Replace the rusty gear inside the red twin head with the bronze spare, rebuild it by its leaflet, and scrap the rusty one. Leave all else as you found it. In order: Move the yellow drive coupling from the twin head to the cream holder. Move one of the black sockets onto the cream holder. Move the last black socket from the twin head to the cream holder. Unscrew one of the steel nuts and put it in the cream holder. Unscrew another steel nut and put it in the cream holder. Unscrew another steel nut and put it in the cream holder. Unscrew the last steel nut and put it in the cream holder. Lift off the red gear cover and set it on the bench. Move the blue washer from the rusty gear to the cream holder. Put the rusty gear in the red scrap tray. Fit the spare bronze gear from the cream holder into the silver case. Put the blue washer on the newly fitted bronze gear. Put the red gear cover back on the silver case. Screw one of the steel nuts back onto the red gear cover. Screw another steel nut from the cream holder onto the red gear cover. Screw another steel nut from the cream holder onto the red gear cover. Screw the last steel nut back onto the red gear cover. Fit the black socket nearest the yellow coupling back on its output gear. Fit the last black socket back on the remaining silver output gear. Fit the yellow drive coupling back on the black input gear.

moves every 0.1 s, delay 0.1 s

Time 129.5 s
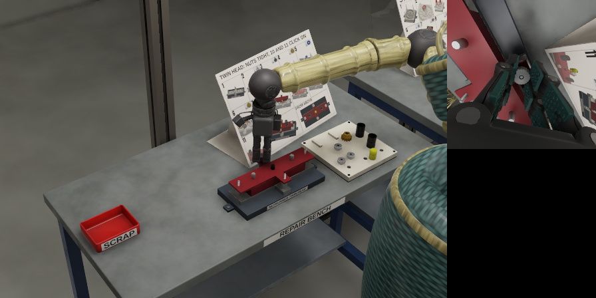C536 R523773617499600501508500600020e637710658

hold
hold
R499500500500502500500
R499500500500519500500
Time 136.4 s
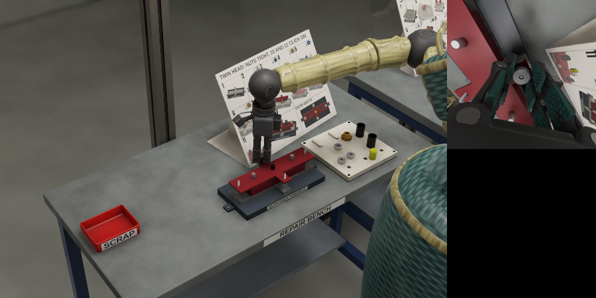C536 R523773618500600500507500600031e637710658

R499500500501503500500
R500500500501521500500e500499500
R500500499500540500500
R500500500500548500500e499495499
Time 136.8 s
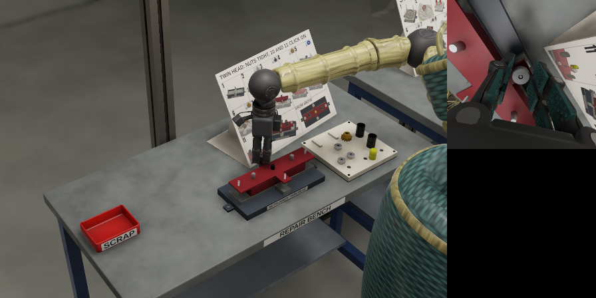C536 R523773618500600501521499598031e637710658

R499499500500550500500e499495499
R500499499500551500500e499496499
R500499499501550501500e499496499
R500500499501550501500
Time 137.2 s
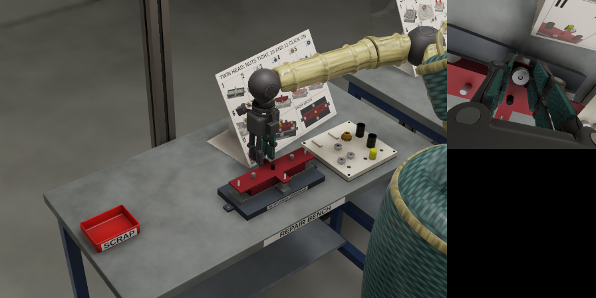C536 R523773618500600500582500557031e637708657

R500500500500550500500e499495499
R500500500500550500500e499496499
R500500500500550500500e499496499
R500499499501550500500e499494499
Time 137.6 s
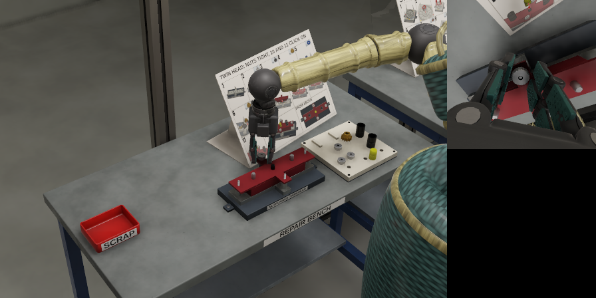C536 R523773618500600501599500485031e637705657

R500499499501550500500e499495499
R499500500500550501500
R500500500500550501500e501494499
R500499500500550500500e500495499
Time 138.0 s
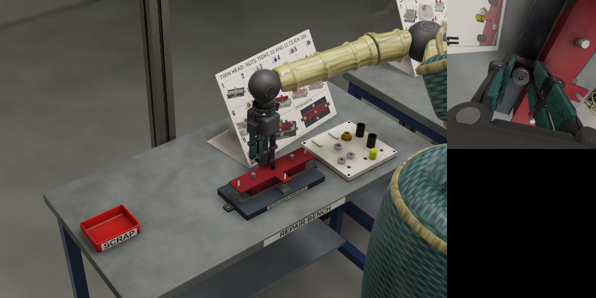C536 R523773618500600501561501421031e637703656

R500500499500550500500e499495499
R499500499500550500500e500494499
R500499500501550500500e500494499
R500499500501550500500
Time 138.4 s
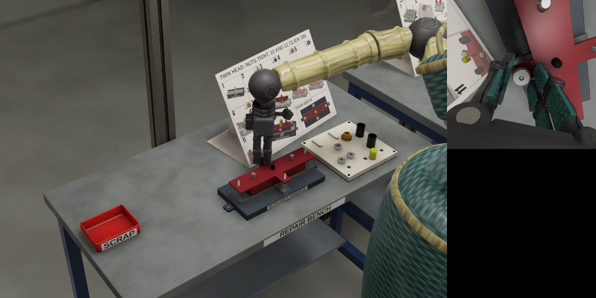C536 R523773617500600501490501401031e637700656

R500500500500550500500e499492498
R500500499500550501500e501495499
R500500499500550501500
R500499500500550500500e499493498
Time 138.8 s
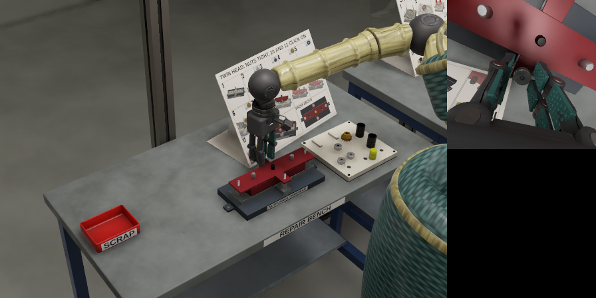C536 R523773618500600501424500435031e636697655

R499499500500548500500
R499500500500533500500e499496499
R500499499
R501500499500502500500
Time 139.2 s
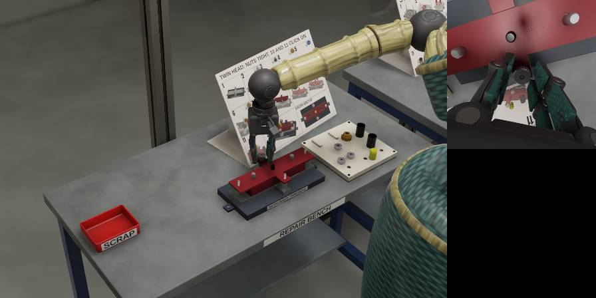C536 R523773618500600501400500495031e636694654

hold
R499500500500500500469
hold
hold
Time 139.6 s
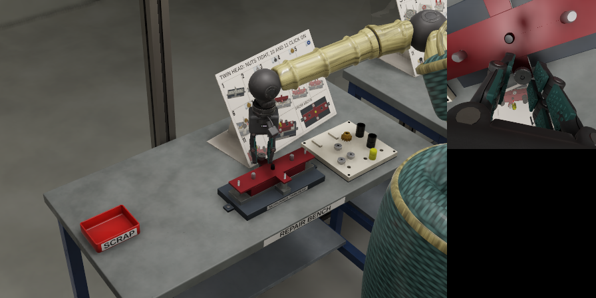C536 R523773618500600501400500497029e636694654

hold
R501499500
R501498500
R501496501501498500500
R501495501500483500500e501501500
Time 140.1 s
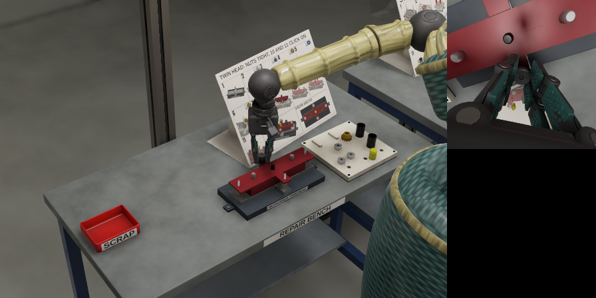C536 R523773617500600501400500497020e636694654

R501495501500463500500e501505501
R501495501500452500500e502507502
R501495501500450500500e502507502
R501495501500450500500e501505501
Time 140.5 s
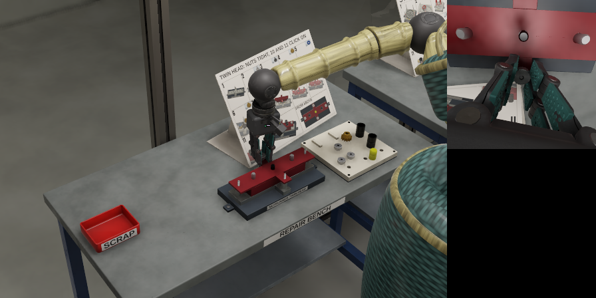C536 R523773617500600500412500453020e636697655

R501495501500449499500e500504501
R501495501500449499500e500504501
R501495501500449500500e501505501
R501495501500449500500e501506501
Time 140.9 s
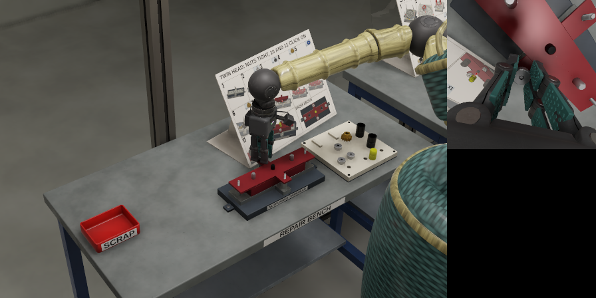C536 R523773617500600501468500405020e637700656

R501495500500449499500e500505501
R501495500500449499500e500504501
R501495500500449500500e501505501
R501495501500450500500e501505501
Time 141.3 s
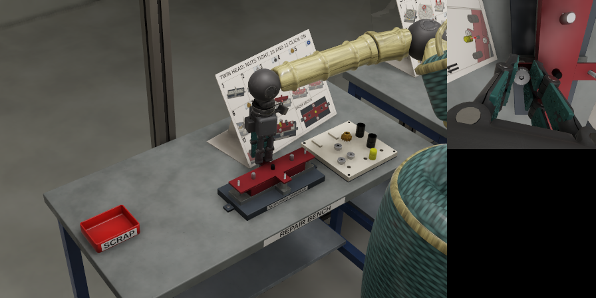C536 R523773617500600501543501410020e637702656

R501495501500450499500e500505501
R501495501500449499500e501504501
R501495501500449499500e499502500
R501495501500449499500e499502500
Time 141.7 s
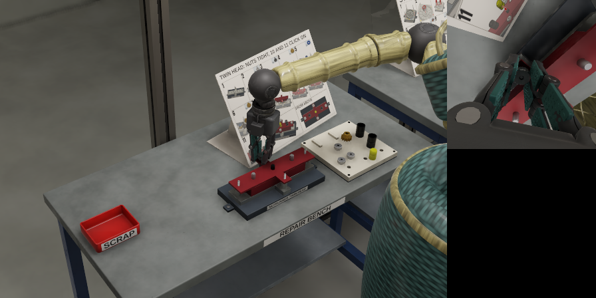C536 R523773617499600501593501464020e637705657

R501496501500449499500e501504501
R501496501500449499500e501504501
R501496501500449499500e499502500
R501496501500450499500e499502500
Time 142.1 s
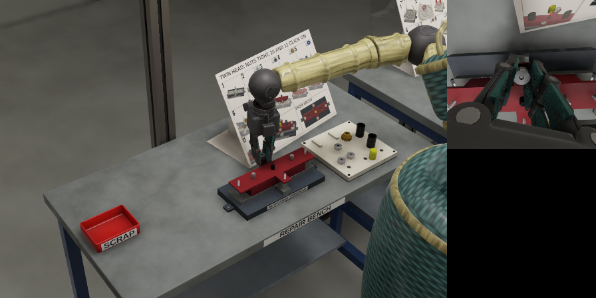C536 R523773617499600501592501539020e637708657

R501496501500450499500e501504501
R501496501500449499500e498504500
R501496501500449499500e498503500
R501497500500462499500e499501500
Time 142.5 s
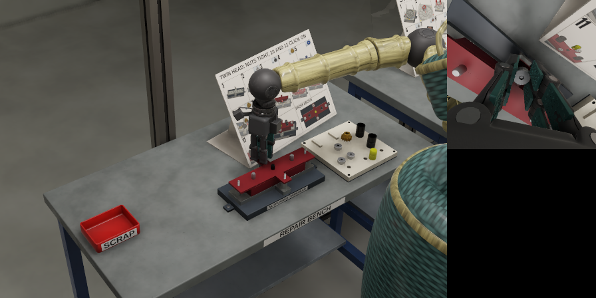C536 R523773617499600501541500591020e637710658

R501499500501483500500
hold
hold
R500492500500500499500
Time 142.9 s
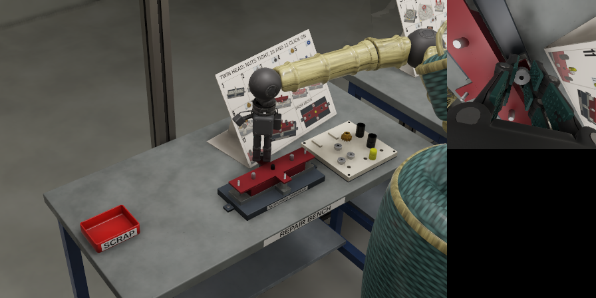C536 R523772617499600501508499600020e637710658

R502485501500502499500
R512483504500510500500e513493500
R524486509500519500500e528497502
R537491515500531500500e542499502
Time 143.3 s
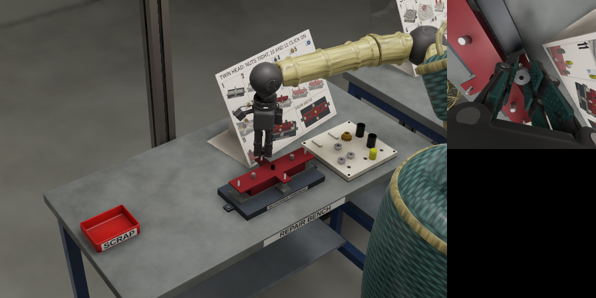C536 R525767618500600501514499599020e640708657

R546496518500541500500e551499500
R550499519500545500500e556501498
R551499519500545500500e556501495
R551499520500545499500e556503493
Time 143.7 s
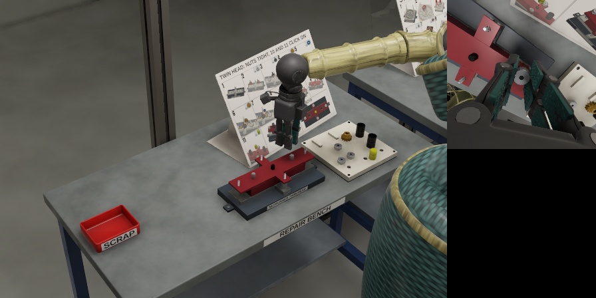C536 R543765626499600501565500576020e661708657

R551500519500545499500e556507491
R551500519500545499500e555507488
R551500520500546500500e556507484
R551499520500546500500e555510482
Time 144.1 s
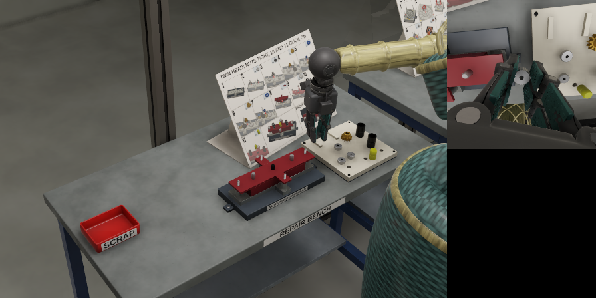C536 R566765634499600501598500518020e686710653

R550501519500545499500e552512481
R547508518500545499500e547513480
R542517516500544499500e540516481
R530528511500536499500
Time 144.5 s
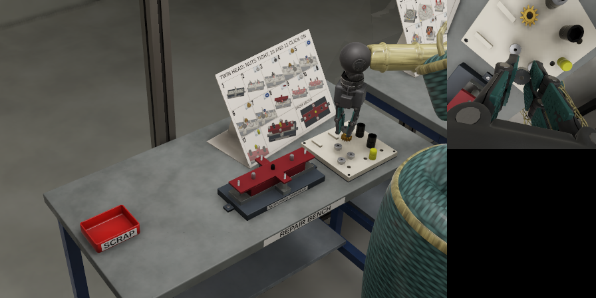C536 R588767643499600501587501451020e709715644

R516536506501525499500
R506535502501513500500
R502527500
R501518499
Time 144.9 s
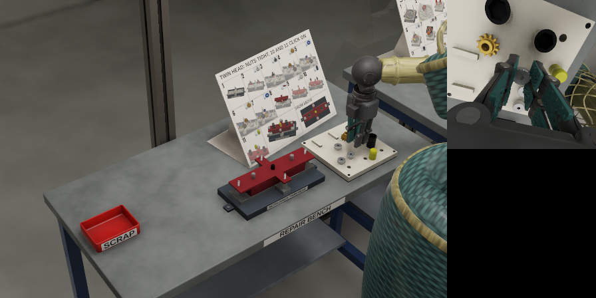C536 R596781646500600501561501421020e717720640

R500510500500500500500
R499505500
R498501499
hold
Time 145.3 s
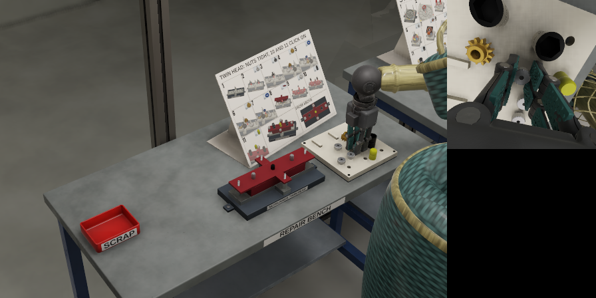C536 R597786647500600501560501420020e718721640

hold
R500500499500500500518
hold
hold
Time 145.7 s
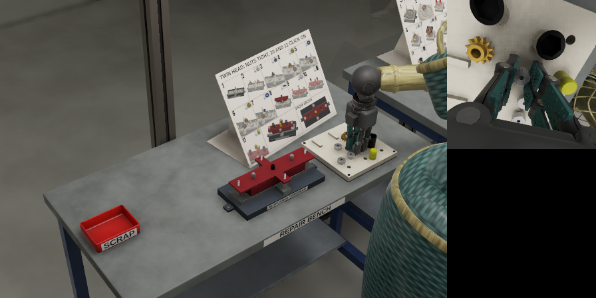C536 R596786646500600501560501420020e717721640

R499500500
R499497500
R499485500
R499471499
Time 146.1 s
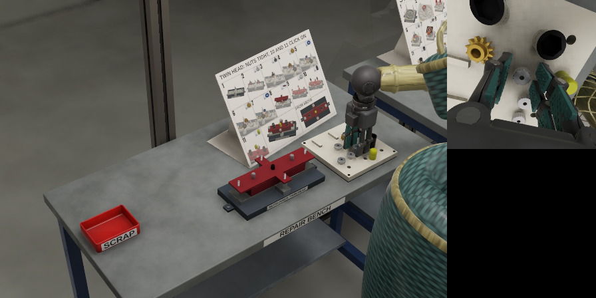C536 R596786646500600501560501420038e717721640

R495462496
R489461493
R478467487e479488511
R467476480e466489517
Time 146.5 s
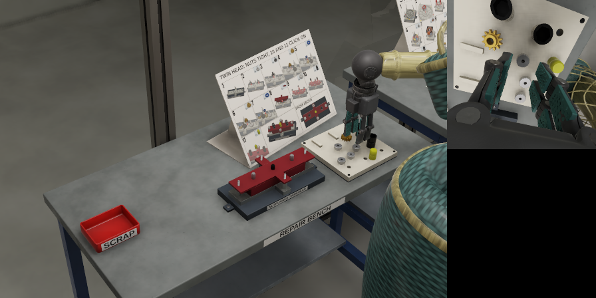C536 R594771645499600501560501420038e716717641

R460488475
R456496473
R454499472
R454500472
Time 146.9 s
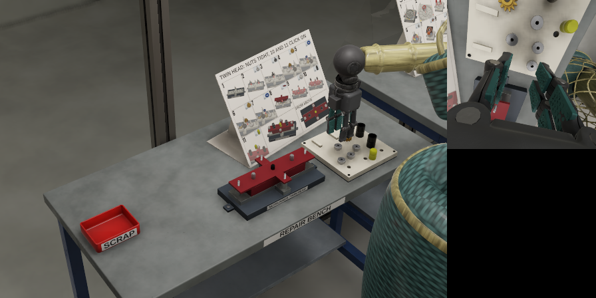C536 R578765635500600501560501420038e698711649

R455500472e447489513
R454500471e445491511
R454500472e445492509
R454500472e445492506
